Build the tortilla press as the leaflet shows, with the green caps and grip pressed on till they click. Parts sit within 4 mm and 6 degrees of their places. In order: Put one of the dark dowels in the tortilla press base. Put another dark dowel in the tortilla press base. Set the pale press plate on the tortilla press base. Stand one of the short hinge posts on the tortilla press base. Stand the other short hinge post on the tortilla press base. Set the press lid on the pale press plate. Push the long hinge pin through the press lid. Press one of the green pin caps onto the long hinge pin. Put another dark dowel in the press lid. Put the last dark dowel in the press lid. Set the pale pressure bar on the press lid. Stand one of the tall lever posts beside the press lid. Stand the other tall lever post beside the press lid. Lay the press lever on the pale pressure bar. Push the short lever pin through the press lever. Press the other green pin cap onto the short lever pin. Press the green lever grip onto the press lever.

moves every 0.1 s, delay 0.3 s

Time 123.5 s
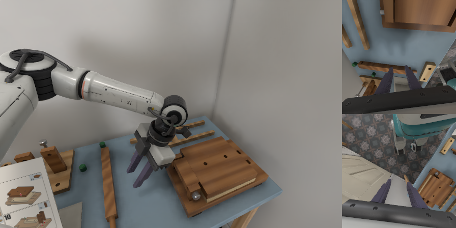C534 R575552262500600500431500573056e620506206 L469610324450586492548520415041e431528327

L444511527485514517500e499510501
L447515526490509512500
L452520524495504506500
L462521518
L476518513
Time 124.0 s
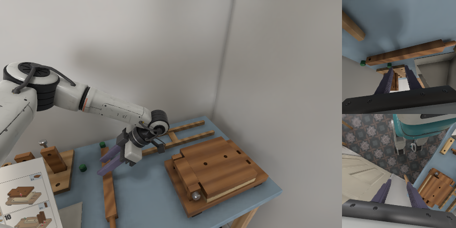C534 R574552262500600500431500573056e620506206 L438615338422562490515504401041e428535327

L488512507501500500500
L495506503
hold
L500501501
hold
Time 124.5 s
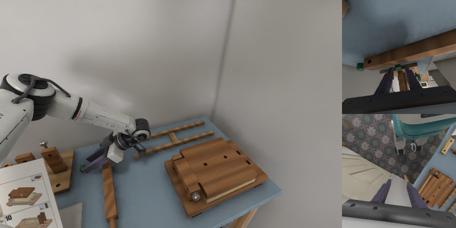C534 R575553262500600500431500573056e620506206 L420625347419557490512500401041e423540326

hold
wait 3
L494503500
L489507500
L487508499
L489507499
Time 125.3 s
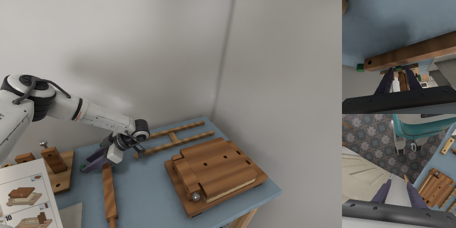C534 R575553262500600500431500573056e620506206 L420625347419557490512500401041e423540326

L494505500
L497502500
hold
hold
L500500500500500500460
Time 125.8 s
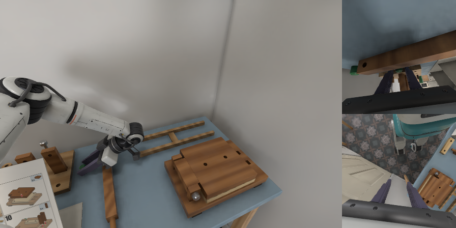C534 R575553262500600500431500573056e620506206 L415629347419557490512500401041e420541325

hold
hold
hold
hold
hold
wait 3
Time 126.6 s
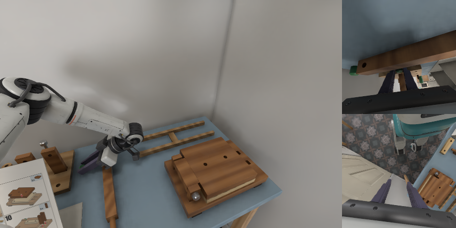C534 R575553262500600500431500573056e620506206 L414629347419557490512500401023e420541325

hold
R491511507500497498500 L500492500
R482523514500493497500 L502483499499501499500
R475531521499488496500 L508478497494504492500
R470536525499483497460 L517476493488506485500
R467539526499480498460e482504545 L527475493483508480500
R468539527499478498460 L536475496481511478500
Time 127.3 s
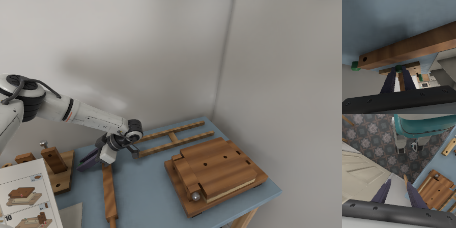C534 R569559266503600500426503568056e619506211 L415624347420559491510498401023e418539324

R468539528499477499460 L543477499481512477500e498485497
R467539527499476500476 L548480502481513477500
R467540527499475501500 L551484505482514476500
R467540527499475501500 L553488507483515476500
R467540527499475502500e475521532 L556491509484516475500
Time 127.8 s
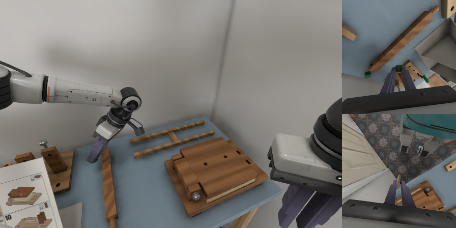C534 R552580281508600498406508533016e609509236 L433611345445582481484467407023e410530320

R467540527500475503500 L558494511486516475500
R467540527500476504500 L560498512487516474500
R469539526500478504500 L561502513489516473500
R474532522501482504500 L561507513491516473500
R481523517501488504500 L560510512492515473500
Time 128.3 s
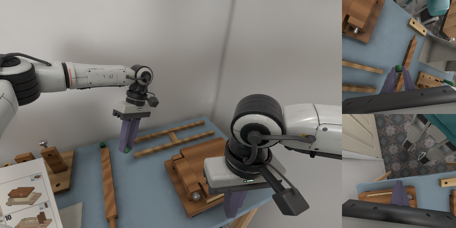C534 R534602295506600499401505487000e595521256 L464605349478591465441459430023e421530325

R489513510501494502500 L555514509493514473500
R495507505501497501500 L547517505495512476500
L531516500497508482500
R500500501 L516512496499504489500
L506507497499502495500
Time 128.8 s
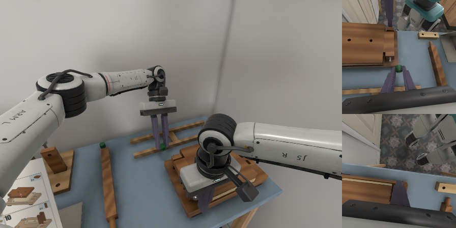C534 R523615304501600499407500464000e585532264 L496610355512586450411487457023e441540329

L503503498499501498500
L501502499500500499500
hold
hold
hold
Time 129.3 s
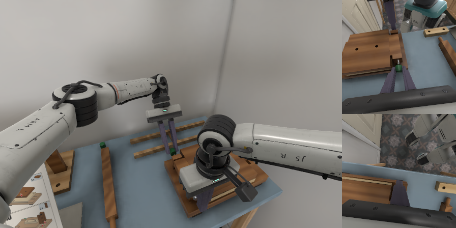C534 R523615304500600500407500463000e585533264 L503614353521582446407500463023e446547329

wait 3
R500500501
R499501503 L501500498
R498501505500499500500 L501500497500499500500
R498501505 L501499497
L502499496
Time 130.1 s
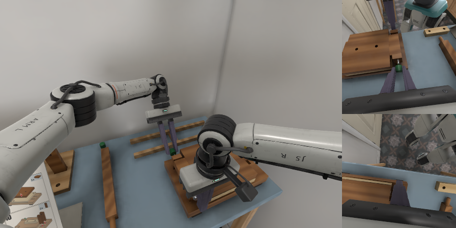C534 R523615304500600500407500463000e585533264 L503615353521582447407500463023e445547329

L502500495499500500500
L502500495
L502500494
L502500494
L502500496
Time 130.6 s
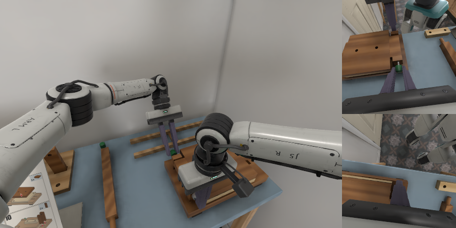C534 R522616306500600500407500462000e583533265 L503614351522582447407500462023e443546329

hold
hold
hold
R499499503 L501500497
R498498505501500501500 L502500494
